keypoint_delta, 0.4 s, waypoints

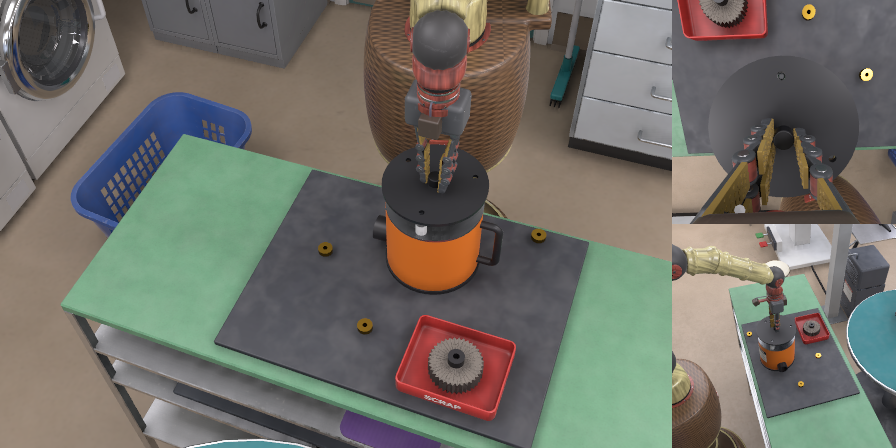R 94 1022 926, 0 100 0, -92 0 38, 22. Base. Camera 2124, -5 78 63, 100 7 0

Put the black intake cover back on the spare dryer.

R500510500481501509521501492
